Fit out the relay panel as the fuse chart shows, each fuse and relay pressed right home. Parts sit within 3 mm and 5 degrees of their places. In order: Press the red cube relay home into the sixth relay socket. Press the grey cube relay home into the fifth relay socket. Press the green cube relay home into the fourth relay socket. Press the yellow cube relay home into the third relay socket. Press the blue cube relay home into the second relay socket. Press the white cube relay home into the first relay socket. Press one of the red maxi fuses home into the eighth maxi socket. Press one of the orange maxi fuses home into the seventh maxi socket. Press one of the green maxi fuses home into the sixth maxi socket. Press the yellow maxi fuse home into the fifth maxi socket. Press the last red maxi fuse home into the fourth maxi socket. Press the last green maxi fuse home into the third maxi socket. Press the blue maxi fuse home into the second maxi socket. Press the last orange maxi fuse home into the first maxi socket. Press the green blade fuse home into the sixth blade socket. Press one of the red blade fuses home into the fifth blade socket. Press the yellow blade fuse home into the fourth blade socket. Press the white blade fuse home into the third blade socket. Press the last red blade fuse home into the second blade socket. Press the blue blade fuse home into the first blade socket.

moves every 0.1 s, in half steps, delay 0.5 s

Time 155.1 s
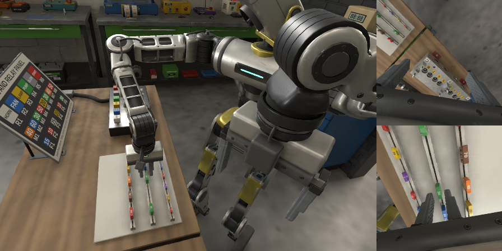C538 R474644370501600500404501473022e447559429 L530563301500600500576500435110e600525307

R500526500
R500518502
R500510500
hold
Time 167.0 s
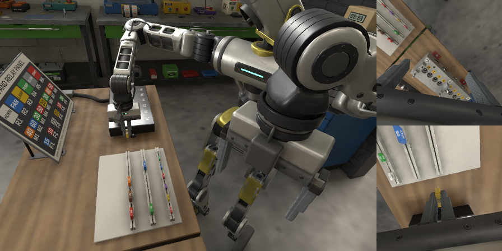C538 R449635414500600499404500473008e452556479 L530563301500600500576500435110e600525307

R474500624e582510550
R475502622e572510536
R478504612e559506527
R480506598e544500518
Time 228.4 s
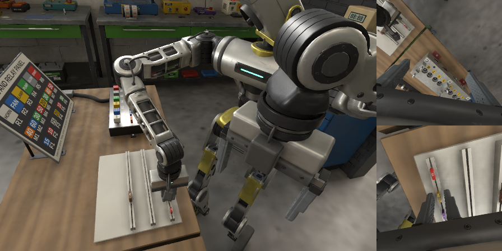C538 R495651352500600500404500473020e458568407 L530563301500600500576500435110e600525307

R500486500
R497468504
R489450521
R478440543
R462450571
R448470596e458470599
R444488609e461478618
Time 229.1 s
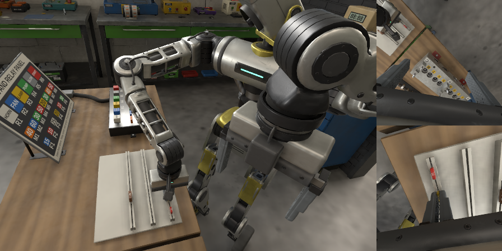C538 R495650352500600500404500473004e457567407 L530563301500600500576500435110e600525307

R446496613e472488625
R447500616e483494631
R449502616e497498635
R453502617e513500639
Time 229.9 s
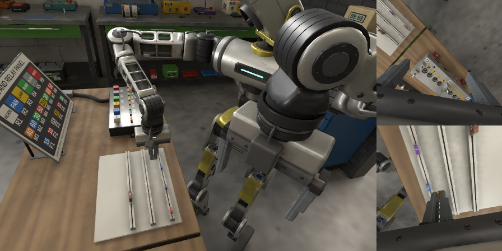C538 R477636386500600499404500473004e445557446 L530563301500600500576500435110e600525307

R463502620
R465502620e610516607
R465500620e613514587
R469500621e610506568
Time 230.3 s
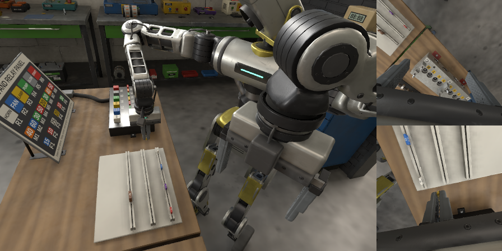C538 R468637409500600500404500473004e451557478 L530563301500600500576500435110e600525307

R471500621e602500551
R473500621e590492537
R475502618e575490525
R481504608e562494517
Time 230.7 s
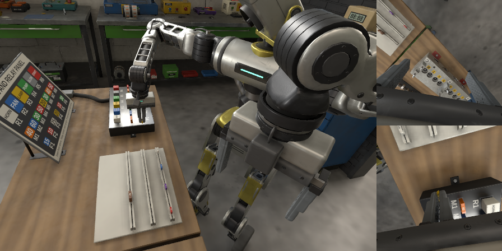C538 R459637438500600499404500473004e473561506 L530563301500600500576500435110e600525307

R483504594e545494510
R487508575e529496506
R492512555e516500502
R495516534e508502501
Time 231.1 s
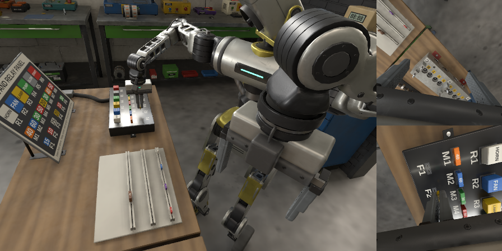C538 R452637465500600500404500473004e496561518 L530563301500600500576500435110e600525307

R498516514e500502500
R497510504e498504500
hold
hold
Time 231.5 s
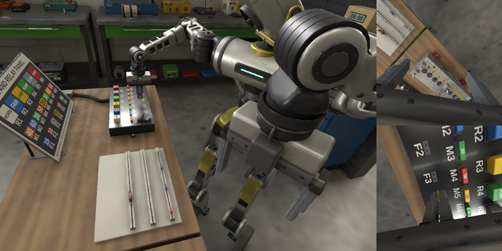C538 R448638486500600500404500473004e507560521 L530563301500600500576500435110e600525307

hold
R502504500
R502508500
R500508500
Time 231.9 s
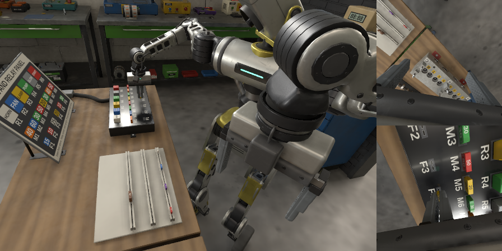C538 R447641491500600500404500473004e508560521 L530563301500600500576500435110e600525307

R500508500
R500512500
R500514500
R500516500
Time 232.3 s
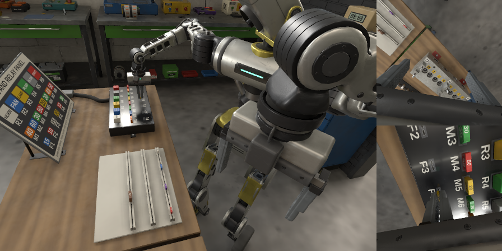C538 R448641491500600500404500473004e508560521 L530563301500600500576500435110e600525307

R500518500
hold
hold
R500506500
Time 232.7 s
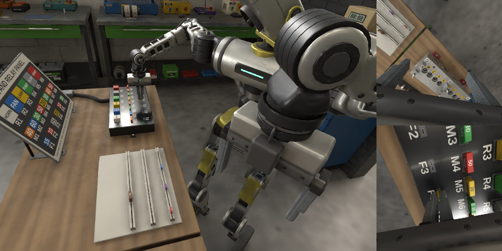C538 R447643491500600500404500473004e507561521 L530563301500600500576500435110e600525307

R500502500
hold
hold
R500500500500500500516
hold
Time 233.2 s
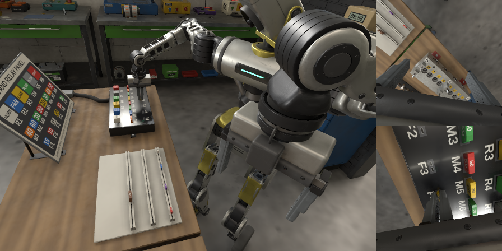C538 R447644491500600500404500473004e507561521 L530563301500600500576500435110e600525307

hold
R500498500
hold
R500496500
R500484498
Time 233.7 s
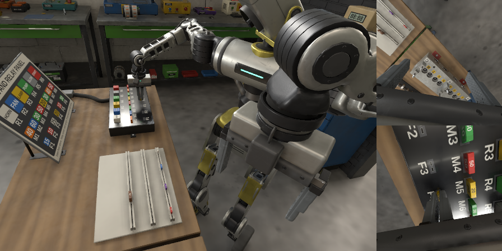C538 R447644491500600500404500473006e507561521 L530563301500600500576500435110e600525307

R501472492
R499466464e494498499
R498466429e473506494
R502476399e451506489
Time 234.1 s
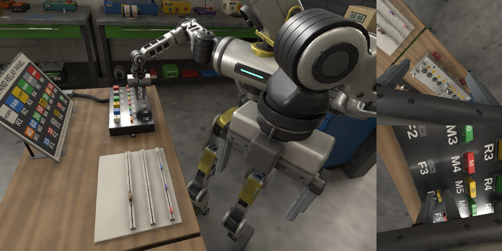C538 R447644491500600500404500473020e507561521 L530563301500600500576500435110e600525307

R509488382e432504482
R515496377e421506475
R524500376e410504463
R534500378e407502455
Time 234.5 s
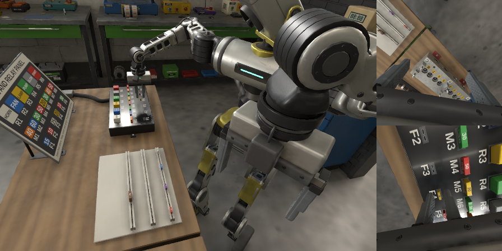C538 R448638488500600500404500473020e507560521 L530563301500600500576500435110e600525307

R541500381e405498444
R549500386e403494430
R556500389
R564502394
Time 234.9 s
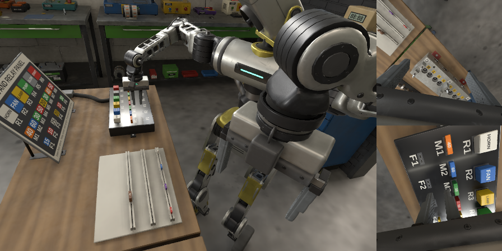C538 R449635463500600500404500473020e493561517 L530563301500600500576500435110e600525307

R567506398
R565516412
R559526428e447502389
R542534449e466504410
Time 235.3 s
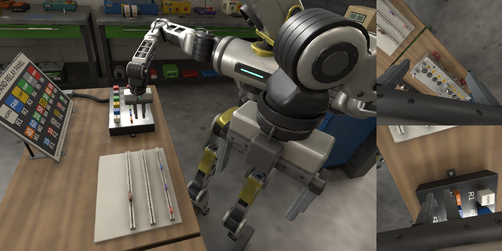C538 R458635436500600501404500473020e471560504 L530563301500600500576500435110e600525307

R527538469
R514534486
R507522495
R500510498
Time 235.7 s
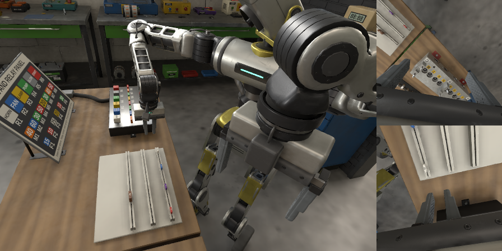C538 R473637414500600501404500473020e452558479 L530563301500600500576500435110e600525307

hold
hold
R500500502
R500502502
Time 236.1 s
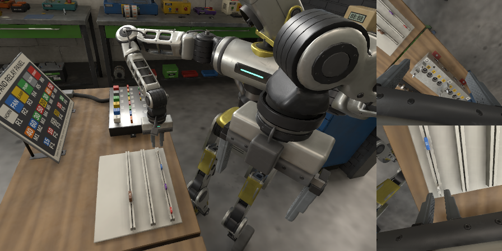C538 R480644406500600501404500473020e447561463 L530563301500600500576500435110e600525307

R500510500
R500516500
R500520500
R498520500
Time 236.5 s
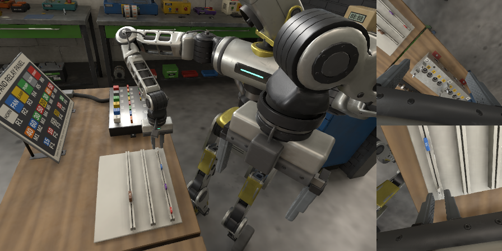C538 R480646406500600500404500473020e446561463 L530563301500600500576500435110e600525307

R498514500
R500506500
hold
hold
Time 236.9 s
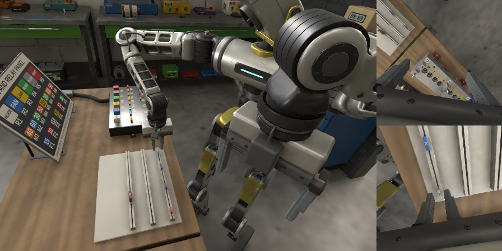C538 R480648406500600500404500473020e446562462 L530563301500600500576500435110e600525307

R500500500500500500480
hold
hold
hold
hold
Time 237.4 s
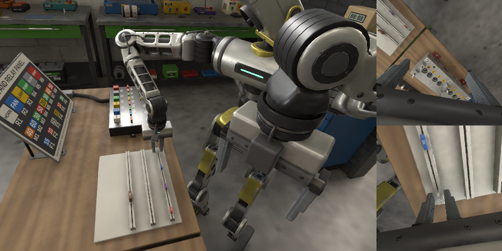C538 R479651406500600500404500473020e446563461 L530563301500600500576500435110e600525307

hold
R500486500
R498470502
R481452518
R462440537
R442450565
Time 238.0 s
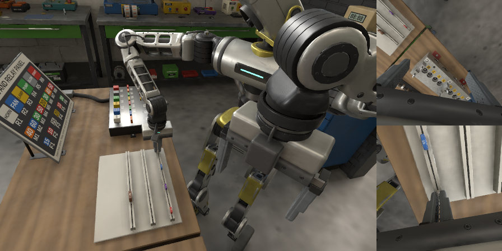C538 R479651406500600500404500473004e446563461 L530563301500600500576500435110e600525307

R427470587
R427488601
R432496608
R442500613e599512597
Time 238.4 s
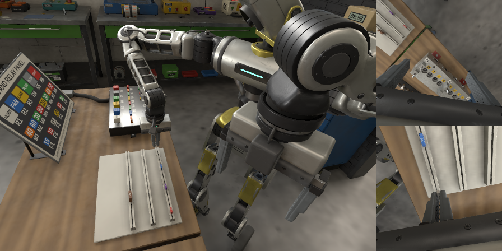C538 R478645408500600500404500473004e447561467 L530563301500600500576500435110e600525307

R453502617e603514583
R465502620e604510567
R475502622
R486502611
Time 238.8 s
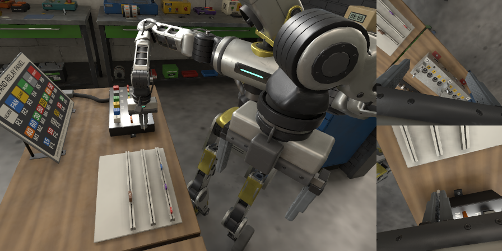C538 R463637425500600500404500473004e461559494 L530563301500600500576500435110e600525307

R496504598
R501510579e560498519
R502514559
R503514535
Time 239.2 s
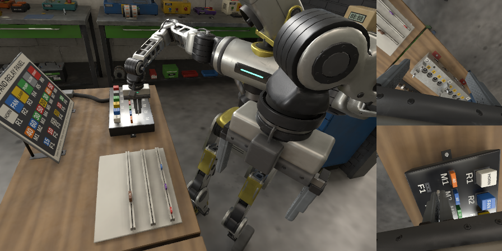C538 R452637455500600499404500473004e484562513 L530563301500600500576500435110e600525307

R502514514
R499510504
hold
hold
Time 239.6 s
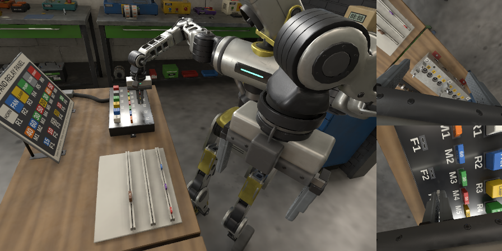C538 R451638475500600500404500473004e501560520 L530563301500600500576500435110e600525307

hold
R500502500
R500506498
R500508498
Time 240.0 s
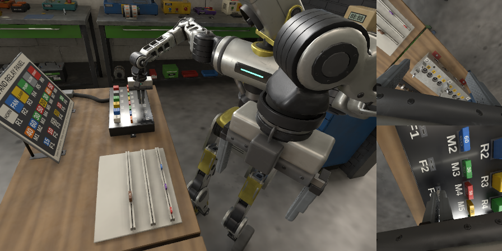C538 R451641478500600500404500473004e504560520 L530563301500600500576500435110e600525307

R500510500
R500512500
R500514500
R500516500
R500518500
hold
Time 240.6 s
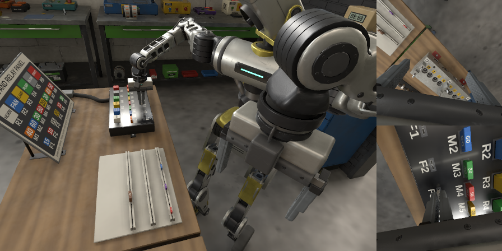C538 R451642478500600500404500473004e503560520 L530563301500600500576500435110e600525307

hold
R500506500
R500502500
hold
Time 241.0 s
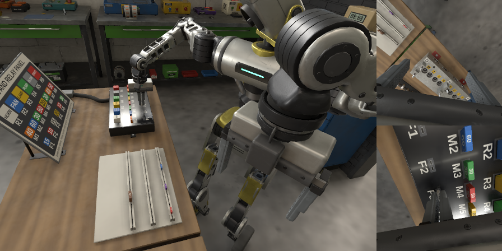C538 R451643478500600500404500473004e502560520 L530563301500600500576500435110e600524307

hold
R500500500500500500516
hold
R500498500
hold
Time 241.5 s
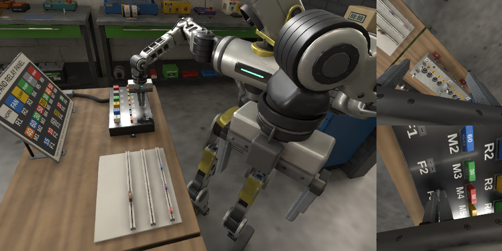C538 R451644478500600500404500473004e502560520 L530563301500600500576500435110e600525307

R500498500
R500496500e506508501
R501486496
R502474486
